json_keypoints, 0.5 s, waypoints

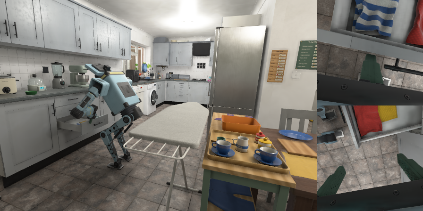R 452 -171 912, 0 0 -100, 100 0 0, 110. L 322 155 557, 34 0 -94, 2 -100 1, 0. Base. Camera -1179 1686 1207, 36 -91 -20, -93 -37 3
{"right": {"points": [451.9, -171.3, 1031.8, 386.9, -171.1, 911.8, 516.9, -170.5, 911.8]}, "left": {"points": [280.7, 154.3, 670.0, 322.3, 144.7, 557.4, 321.8, 164.7, 557.3]}, "base": [0.0, 0.0, 0.000]}

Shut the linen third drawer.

{"right": {"points": [451.9, -171.2, 1031.8, 386.9, -171.0, 911.8, 516.9, -170.5, 911.8]}, "left": {"points": [319.5, 156.8, 661.0, 375.9, 147.6, 555.0, 375.5, 167.6, 554.9]}, "base": [0.0, -0.1, 0.000]}
